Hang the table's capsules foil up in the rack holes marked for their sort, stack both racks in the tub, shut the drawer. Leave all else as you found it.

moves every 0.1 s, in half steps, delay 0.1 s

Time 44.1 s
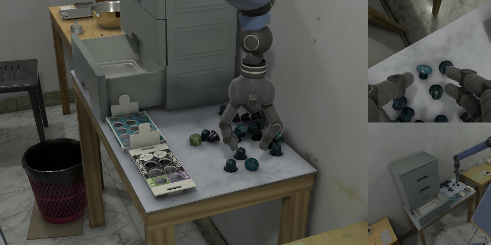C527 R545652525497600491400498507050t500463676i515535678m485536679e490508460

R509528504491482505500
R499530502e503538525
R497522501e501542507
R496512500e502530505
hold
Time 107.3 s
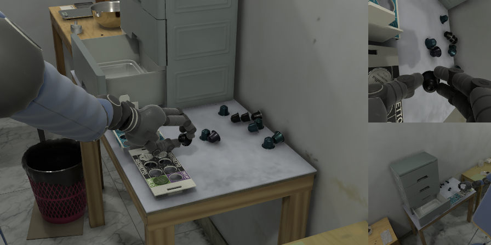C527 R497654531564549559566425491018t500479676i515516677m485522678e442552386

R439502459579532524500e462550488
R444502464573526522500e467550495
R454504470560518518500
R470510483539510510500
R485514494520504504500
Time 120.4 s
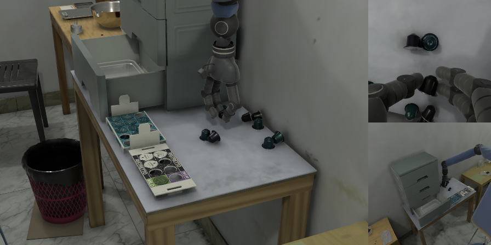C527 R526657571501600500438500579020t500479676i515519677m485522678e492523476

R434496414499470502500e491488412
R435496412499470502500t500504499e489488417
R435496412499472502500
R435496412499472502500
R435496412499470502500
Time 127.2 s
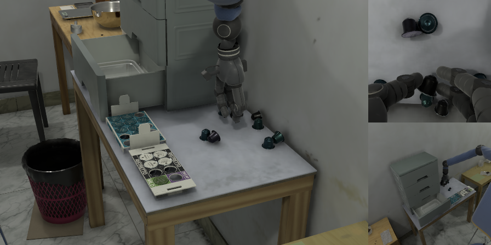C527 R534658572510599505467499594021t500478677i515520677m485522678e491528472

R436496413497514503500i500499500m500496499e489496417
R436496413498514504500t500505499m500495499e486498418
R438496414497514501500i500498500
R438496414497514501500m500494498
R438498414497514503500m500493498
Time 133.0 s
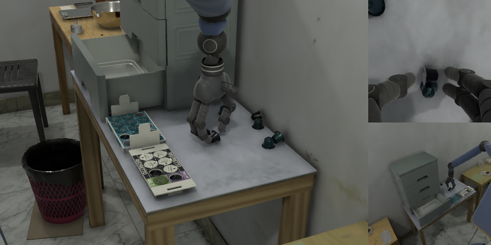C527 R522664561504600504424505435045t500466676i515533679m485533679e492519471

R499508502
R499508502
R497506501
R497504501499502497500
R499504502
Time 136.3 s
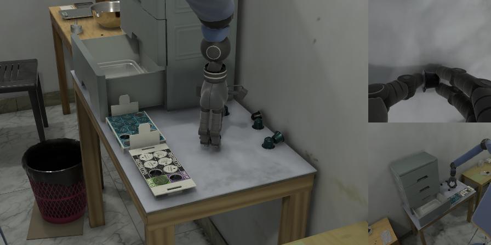C527 R523665552501600505488505401019t500479676i515520678m485521678e492511467

R495500474500436500500e499502487
R497500486500462500500
R497504492500484500500
R498504499e497534486
hold
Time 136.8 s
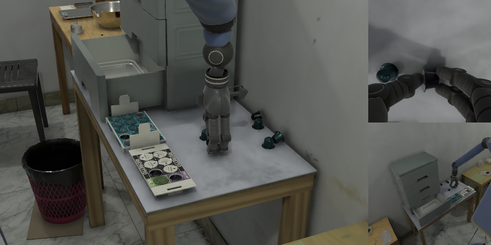C527 R522666548499600505522506403019t500479676i515520678m485521678e491512463

hold
hold
hold
R497500501t500504499i500497499m500497499
R497504501t500501500i500499500m500499500
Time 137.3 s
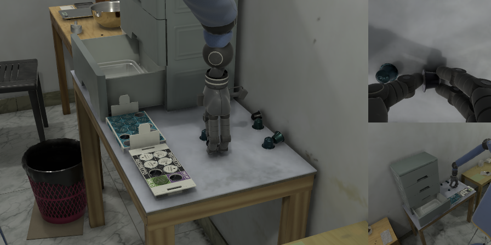C527 R522666548499600505522506402019t500479676i515520678m485521678e491514463

Rt500499500i500501500m500501500
Rt500498500i500503500m500503500
R497488501t500496500i500504500m500504500
R497480501500502500500t500494500i500506500m500506500
R499478502496516498500t500487500i500513500m500513500
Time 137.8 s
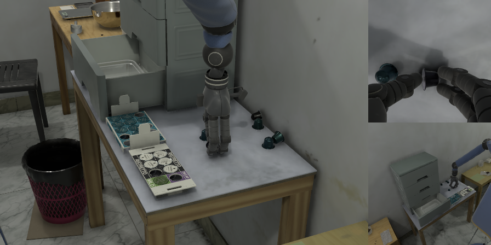C527 R522665548499600506521506402028t500474677i515524678m485525678e491513462

R497482501490536498500m500511500
R499482502486558498500e502522520
R500480504481576494500
R498480504480584490500t500499500
R497480503480586485500
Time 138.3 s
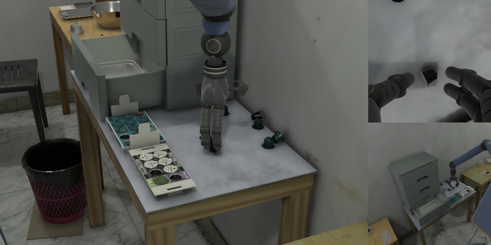C527 R523661548502600492463493407050t500464677i515535678m485535678e492516468

R497480503481584483500
R498480506482580482500
R496486505485560483500e503510551
R497496503491536490500e502508538
R497502503495518496500
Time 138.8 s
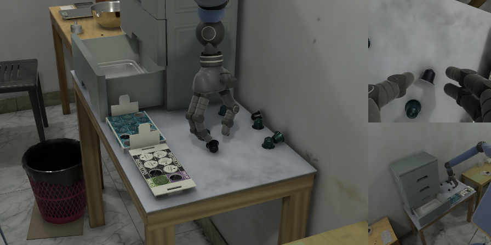C527 R523657548506597476415492448050t500464677i515536678m485536678e492519480

R496508498
R498506499
hold
hold
R498514499t500502500i500498500m500498500
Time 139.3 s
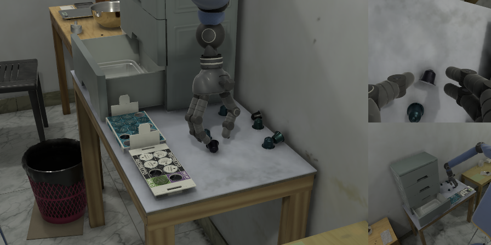C527 R523659548505597475413492451050t500464677i515536678m485536678e492520481

R500532496t500511500i500490500m500490500
R500536494t500513500i500488500m500488500
R500526496t500513500i500488500m500488500
R498512499t500506500i500495500m500494500
Rt500504500i500495500m500495500
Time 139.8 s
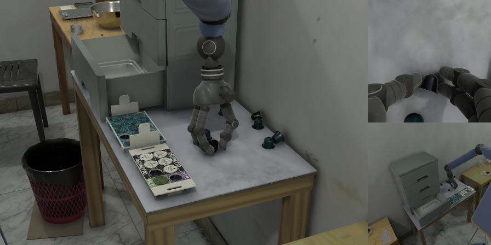C527 R523667547505597475413492451023t500478677i515523678m485523678e492525482

Rt500502499i500499499m500499499
Rt500505498i500497499m500497499
hold
R497494501i500498500m500495499
R497482503
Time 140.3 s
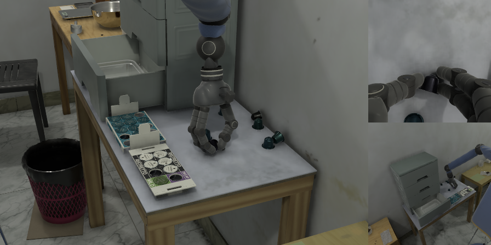C527 R523667547506597475414492450020t500480676i515520677m485523678e492525482

R496466505
R493454501501504498500
R489452491503510497500t500504499i500499499
R475468461509526495500
R462486435511544494500m500494498e489492400
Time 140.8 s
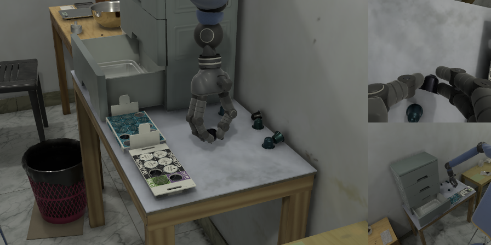C527 R520657544506597477409496459019t500480676i515518677m485523678e492520472

R451496415516554493500e481492378
R448496407518560494500e470500358
R445496404517564496500e460510356
R444496405518564499500e449516356
R447498409518562499500e442512359
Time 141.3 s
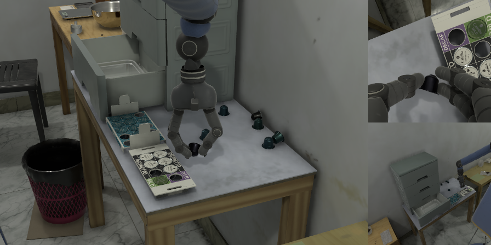C527 R506657519502600491401504516019t500480676i515518677m485523678e482520435

R447498413515560500500
R462498435510546502500
R477502462507526503500
R489504485504512502500
R495506496
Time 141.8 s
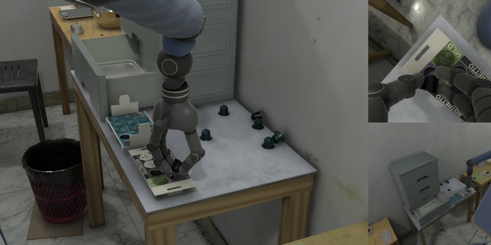C527 R498658504500600500413500550019t500480676i515518677m485523678e471522412

hold
hold
hold
R497502501t500502499m500497499
R499506502t500501500m500499500
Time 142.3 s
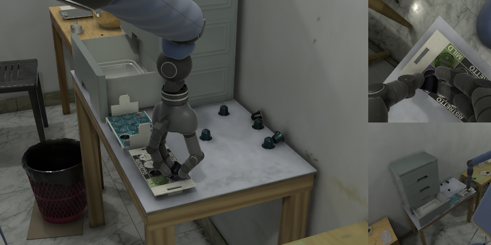C527 R497659504500600500413500550019t500480676i515518677m485523678e471522412

Rt500499500i500501500m500501500
Rt500497500i500503500m500502500
R498494499t500496500i500505500m500504500
R498490499t500492500i500507501m500506500
R497484501t500486500i500514501m500512500
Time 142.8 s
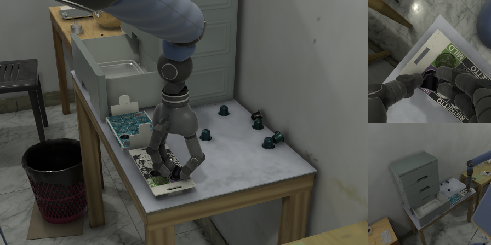C527 R498659504500600500413500550028t500475676i515523677m485527678e471522412

R498480506500502500500m500508500
R502484520500510500500i500509501
R508490538500520500500
R515496567498534499500e534506559
R523498592498546499500i500501500e544512583
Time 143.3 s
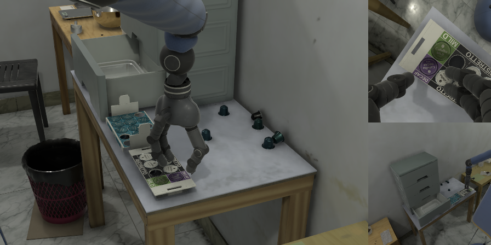C527 R500656512500600500422500563050t500463676i515534678m485535679e475522420

R526498604500552500500e542520591
R525500606500554500500e538520591
R527498607500554500500e535520594
R527498608500554500500e530526599
R527500608501556498500e526524595
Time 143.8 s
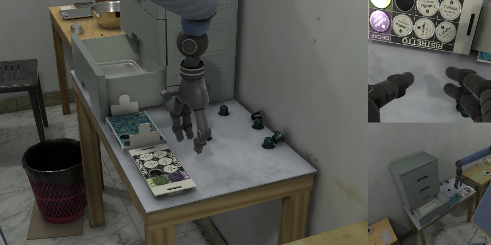C527 R509657541499600499464500593050t500463676i515535678m485535679e486527446

R528498605501556498500
R527498598501550498500
R522498587501544498500
R513502557501530498500
R507504531501516498500
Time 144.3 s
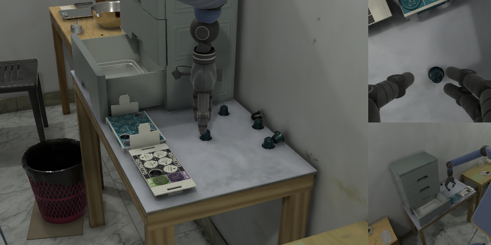C527 R516658566499600499507501600050t500463676i515535678m485535679e490533469

R502506512
R498508504
hold
hold
hold
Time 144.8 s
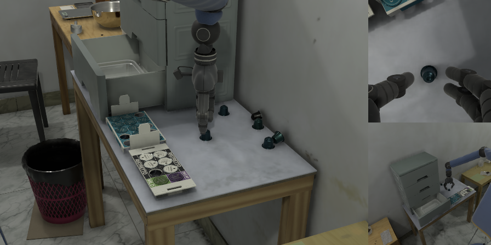C527 R516659567500600500509500600050t500463676i515535678m485535679e490534471

R498516499t500508500i500492500m500491499
R497534497t500512500i500488500m500487499
R497536497t500512500i500488500m500487500
R498524499i500493500m500493500e499512513
R497512501t500503499i500497499
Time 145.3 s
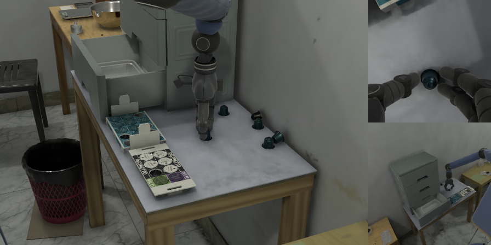C527 R516667567500600500509500600025t500475676i515523678m485523678e489538472

Rt500503500i500497500m500497500
Rt500501500i500499500m500499500
Rt500504499i500497499m500497499
Rt500503499i500498499
hold
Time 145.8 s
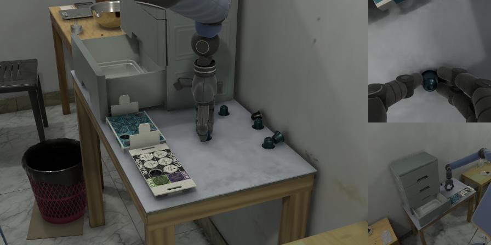C527 R516667567500600500509500600021t500478676i515520677m485521678e489538472

R497488501
R497480501t500501500
R500480500506504502500
R499486497514510508500
R500492494526518515500t500502499
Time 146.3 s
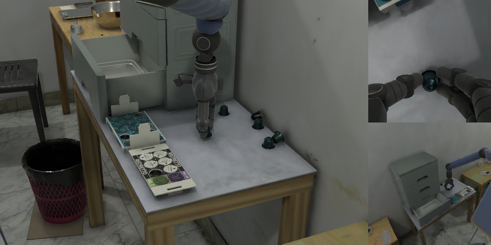C527 R516664567497600505513496599021t500478676i515520677m485521678e489537467

R500494496537524522500t500503499i500499500m500497499
R502496494542528528500
R502496494545528532500t500503499m500496499
R502496494545528534500i500499500e464546420
R503498493544528535500t500503499
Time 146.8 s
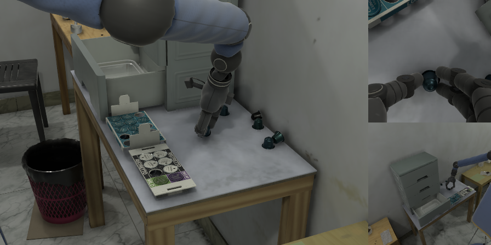C527 R517663566479588543542468585020t500478676i515519677m485521678e481548443

R503498493542526539500
R503500493541524541500i500499500
R502500494541522543500
R502502494538518544500
R502502496534514542500
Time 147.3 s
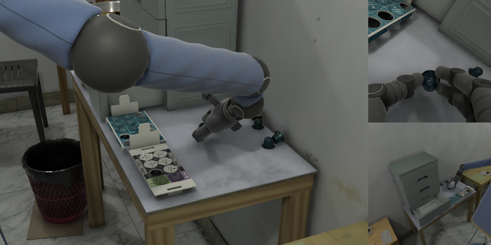C527 R518663565464554576572464560019t500478676i515518677m485521678e471564434

R499502497532512537500
R499504497523508527500
R496504498513504516500
R497504503506502507500
R497504503
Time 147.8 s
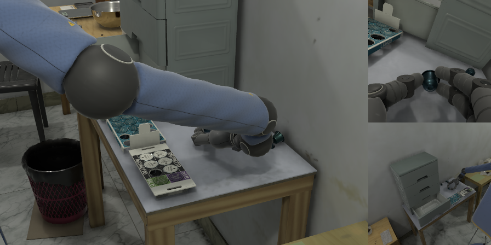C527 R518664565459531586582471549019t500478676i515518677m485521678e468574438

R497500503
hold
hold
hold
R498504499t500502500m500498500
R498510499t500501500m500499500
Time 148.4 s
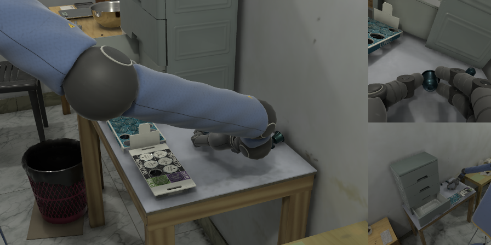C527 R518665565459531586582471549019t500478676i515518677m485522678e468575439

R499508497t500498500i500502500m500501500
R499500497498500499500t500497500i500503500m500503500
R498496499493500495500t500495500i500505500m500504500
R496492500485500489500t500492500i500510501m500508500e513474490
R495490502469498481500t500491500i500511501m500508500
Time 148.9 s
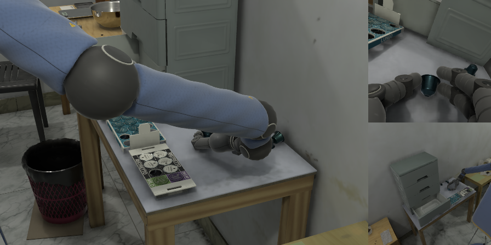C527 R518666564461537584581471551029t500473676i515523677m485526678e468572437

R496488505457498473500i500509501
R495486507451496471500
R495486507449494470500i500503500
R495488507448494470500
R492490508445494471500e542442554
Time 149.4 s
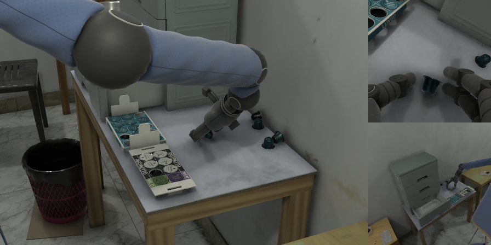C527 R518665565474578557572477565043t500467676i515532678m485532678e476556437

R494492508445494471500e545446575
R494492508447492471500e545452595
R494494508446492473500
R494494508449494477500
R495494507462494482500
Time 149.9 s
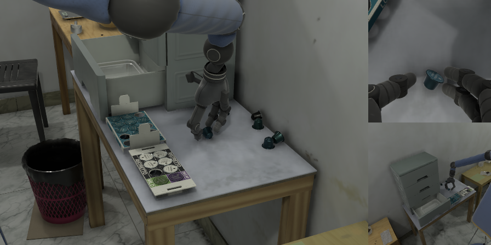C527 R518665566494599512564494577044t500467676i515533678m485532678e486544460

R496496505474496489500
R495498502485498494500
hold
hold
R497498501
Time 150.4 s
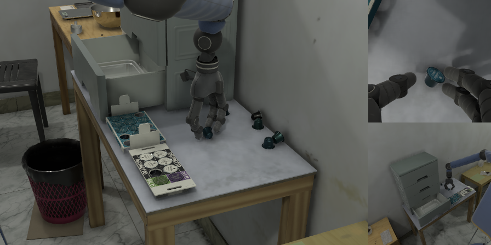C527 R518664566500600500562500578044t500467676i515533678m485532678e488542469

hold
hold
R497508507500518500500t500508500i500492500m500491499
R499516513500532500500t500511500i500488500m500487499
R500512511500522500500t500511500i500488500
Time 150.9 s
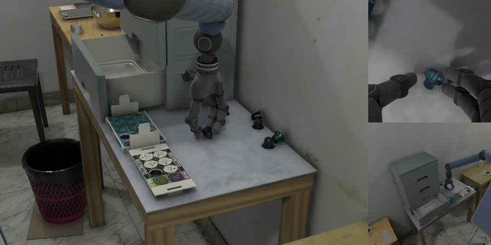C527 R518667567500600500571500570032t500473676i515527678m485526678e488545471

R498502504500508500500t500501500i500499500m500499500
Rt500503499i500498499m500497499
Rt500503499i500498499
Rt500505499m500496499
R497494501
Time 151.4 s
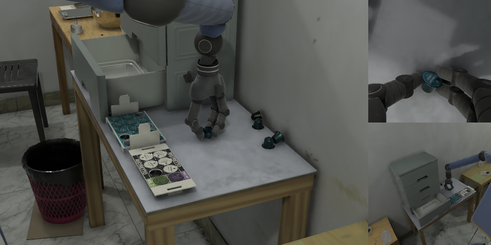C527 R518667567499600500574501568021t500478676i515521677m485521677e488545471

R497482501m500496499
R497464501i500499500e505478498
R496446500m500495499e510450496
R491438501504504500500i500499500e508446480
R469452496518512499500e494480435
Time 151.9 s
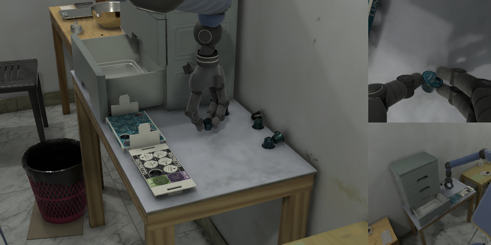C527 R517657568500600502574499567020t500478676i515519677m485521678e489536468

R446476490529520499500e473528387
R430490486539528501500
R421498487547532502500
R417500487550532505500
R414502488551532508500
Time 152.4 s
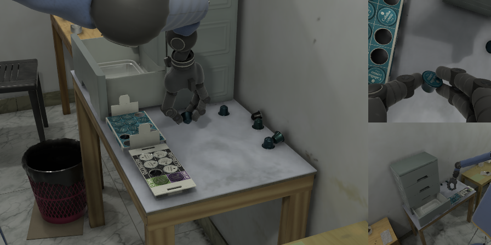C527 R499654566504593536589480542020t500478676i515519677m485521678e477546432

R416502489552530511500e413538360
R419502486551528513500e412530373
R429504488545524512500
R452508491531516509500
R476510496520508504500
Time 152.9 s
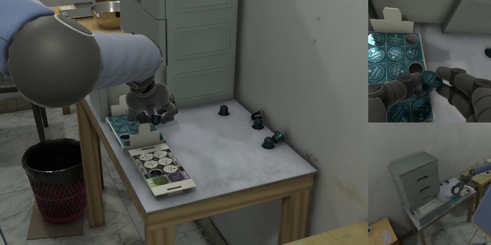C527 R480655563509574567597478511020t500478676i515519677m485521678e457554404

R489514500
R496514498
hold
hold
hold
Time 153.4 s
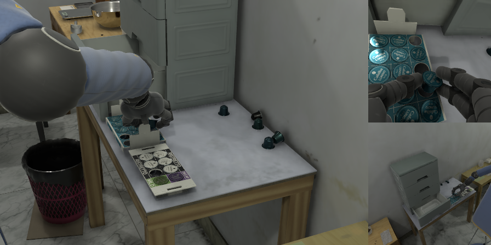C527 R479658563509571570597479509020t500478676i515519677m485521678e455556402

hold
R496502500m500497499
R496508500t500501500m500499500
Rt500499500i500501500m500501500
Rt500497500i500503500m500502500
R497496501t500496500i500504500m500504500
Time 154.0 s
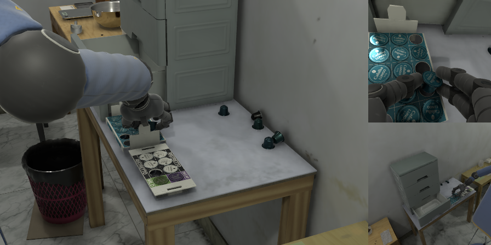C527 R478659563509571570597479509022t500477676i515519677m485523678e455557403

R497490501t500494500i500507500m500505500
R497478501t500488500i500513501m500512500
R497466501i500512501
R497444501
R500428500498498499500i500504500e506462490
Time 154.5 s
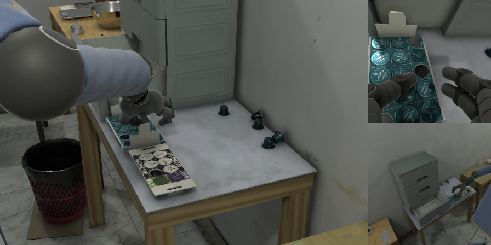C527 R478654563509571570597479508046t500465676i515533678m485534678e455554401

R517434501493490491500
R539454499488478482500
R570478499478462474500
R593496495470450464500
R604506495467442460500e559468572
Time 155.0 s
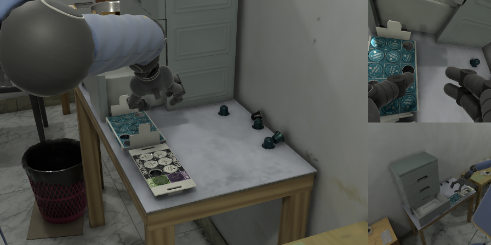C527 R490642562507577563588465532050t500463676i515535678m485535678e463545408

R607508492466438462500e561466582
R609506493464434466500e561464588
R608506491465432468500e560464596
R610504491467432471500e557460602
R610506491467430475500e555460612
